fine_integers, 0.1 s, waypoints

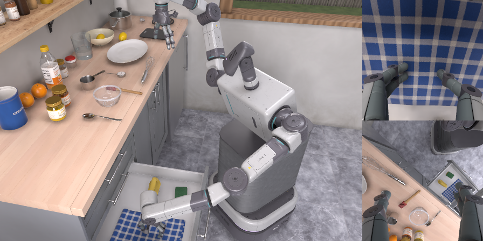R 402 -398 720, 0 0 -100, 0 100 0, 126, tips 0 -75 146, 12 74 147, -12 74 147. L 766 73 19, 0 0 -100, 70 -71 0, 58, tips 0 38 145, 12 -37 146, -12 -37 146. Camera 1087 818 1312, -43 -66 -61, -84 55 0
40196,-39801,72003,-10,-31408,-31,12610,0,-7487,14559,1151,7362,14674,-1152,7362,14674,76638,7310,1880,-29049,-11947,29,5778,0,3787,14549,1151,-3691,14621,-1152,-3711,14627

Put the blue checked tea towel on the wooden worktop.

40248,-39722,71974,-11,-31407,-15,12610,0,-7487,14560,1152,7360,14675,-1151,7360,14675,76582,7350,1487,-29036,-11980,-61,5772,0,3857,14516,1152,-3640,14639,-1151,-3659,14641
